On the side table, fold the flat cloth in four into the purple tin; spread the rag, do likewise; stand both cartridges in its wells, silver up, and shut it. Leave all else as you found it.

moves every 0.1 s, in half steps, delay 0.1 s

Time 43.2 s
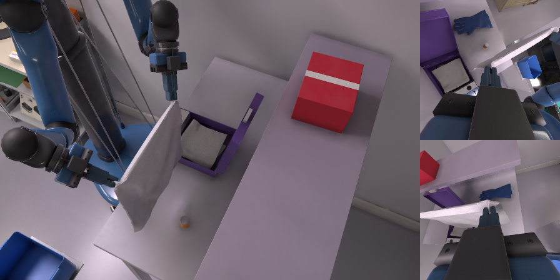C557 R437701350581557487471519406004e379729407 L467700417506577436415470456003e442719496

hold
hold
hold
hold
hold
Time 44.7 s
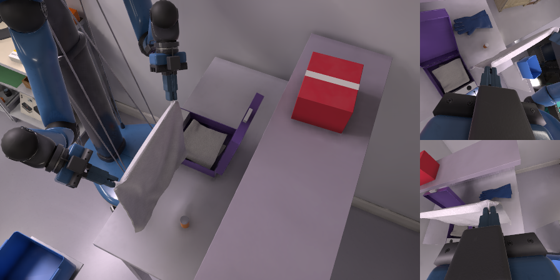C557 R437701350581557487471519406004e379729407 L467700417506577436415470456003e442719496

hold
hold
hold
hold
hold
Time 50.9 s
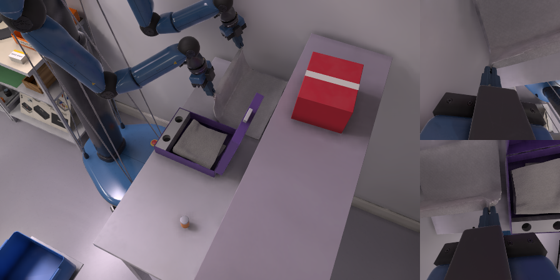C557 R493766477531595495463507407004e401735461 L523765543532595503421529445003e430740548

R447570524503500510500 L447572524499500507500
R454564520503500510500 L455564522498500505500
R462556518505500509500 L462556518
R469550514506500508500 L467552515501500502500
R472546511507500510500 L473546512
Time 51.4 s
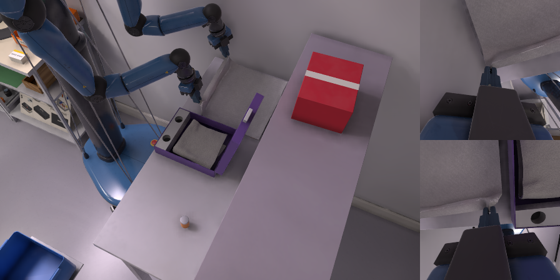C557 R480784484523597498462507408004e391738459 L509784550526596502420523445003e415741550

R476538510505498509500 L477538512
R486522508503498505500 L486522508
R496506502501500502500
R499500498 L500500500
hold
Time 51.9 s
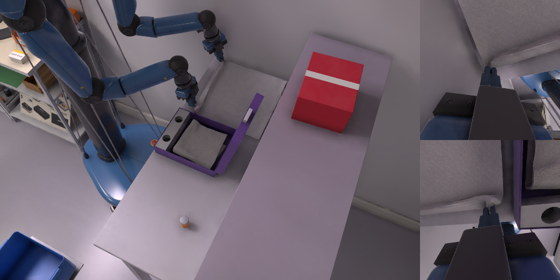C557 R475792486518598502462509408004e389739459 L504792552526596503420523445003e409741550

hold
R500500500500500500540 L500500500500502500540
L500500500500502500540
L498500501500500500540
L498498501500500500538
hold
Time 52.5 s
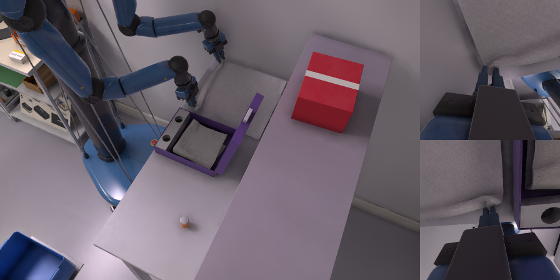C557 R475792486518598502462509408006e389739459 L505792552526596503419523446020e409741550

hold
hold
hold
R502492499 L502494499
R505470497 L507472496
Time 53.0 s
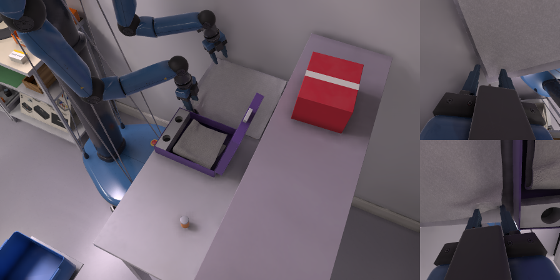C557 R475792486518598502462509408044e389739459 L504792552526596503419523446044e409741550

R512450493500504500500 L512450493498494501500
R523450488501520502500 L521450489496474502500
R530460484502536504500 L530460484493454504500
R534480482503544505500 L534480484491440505500
R534496482505548504500 L534496484491434505500
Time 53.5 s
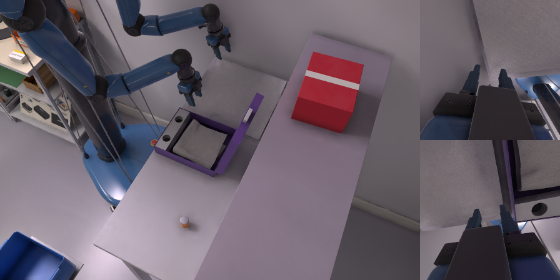C557 R479782483517599500449509414044e394737460 L509782550524597505430521431044e417741550

R531500481505550504500 L532502483491434505500
R529500482505550504500 L529500482490434503500
R529500482505550504500 L529500482490434503500
R530500484505550504500 L529500482491434505500
R530500484503550505500 L531500481491434505500
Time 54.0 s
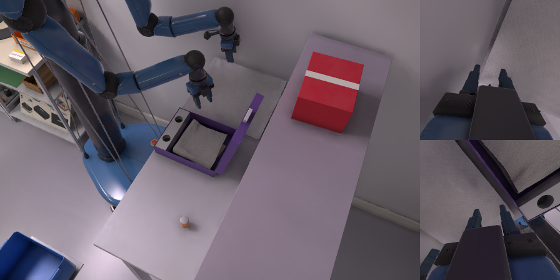C557 R488782478512599498416509447044e404734461 L518782545516598509484512402044e430740548

R530502484503550505500 L531500481490434503500
R530500484505550504500 L531500481490432503500
R529500482505550504500 L529500482490434503500
R529500482505550504500 L531500481490434503500
R530500484505550504500 L530500480490434503500
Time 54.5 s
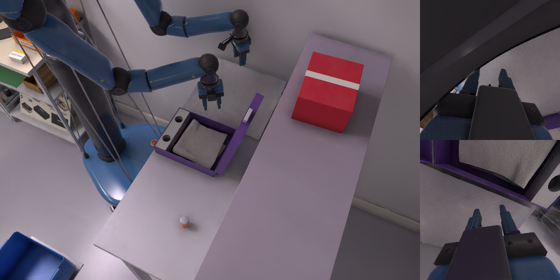C557 R497782474505600497400505493044e415729461 L526782540507599508545504411044e444736546

R530500484504550503500 L530500480490434503500
R528500485502546504500 L528500481490438503500
R523500488502538504500 L524498485493448504500
R516498492503528501500 L518498491495464503500
R507498496503514501500 L509500495496482500500
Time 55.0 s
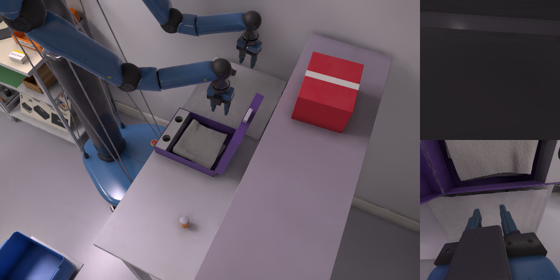C557 R504782470500600499407501536044e425722459 L534782535500600502587501451044e455732544

hold
hold
R498500501 L498498501500500500500
hold
hold
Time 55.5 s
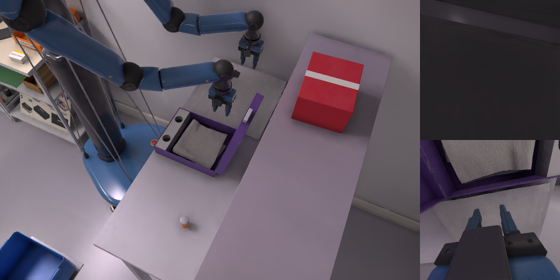C557 R505782469500600500409500542044e426721459 L535782534500600500591500458044e456731544

R502520499 L503520496
R506542499 L504542495
R508554498 L506554494
R508554498 L507554496
R504544498 L505544497
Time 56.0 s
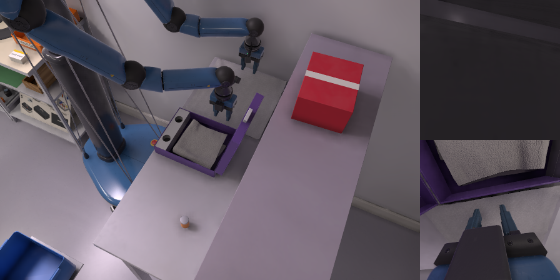C557 R506792469500600500409500542044e428720459 L536791533500600500591500458044e457731544

R502528499 L502530499
R498514501 L499514498
hold
hold
hold
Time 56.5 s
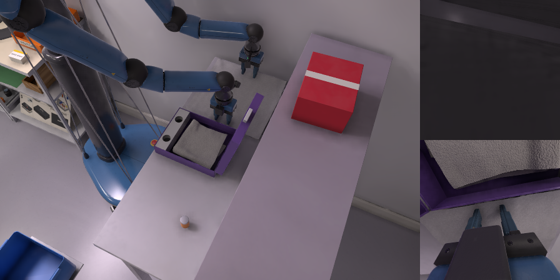C557 R507796469501600500409500542044e430718459 L537796533500600500591500458044e458730544

R499508498500500500490 L498506501500500500490
R499510498500500500490 L500508500500500500490
R499510498498500501490 L500508500501500502490
R500510500498500501490 L500508500501500502490
R500510500501500502490 L500508500500500500490
